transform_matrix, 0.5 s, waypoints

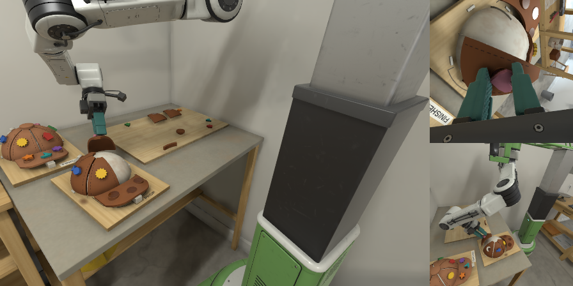R 487 310 976, -72 11 -68, -69 -9 71, 27. Base. Camera -221 407 1304, 68 -56 -47, -60 -80 8
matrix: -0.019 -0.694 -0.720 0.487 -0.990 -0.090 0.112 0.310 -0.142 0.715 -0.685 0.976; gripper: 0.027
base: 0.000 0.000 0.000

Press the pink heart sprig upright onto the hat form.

matrix: -0.004 -0.686 -0.728 0.483 -0.986 -0.117 0.115 0.314 -0.164 0.719 -0.676 0.976; gripper: 0.001
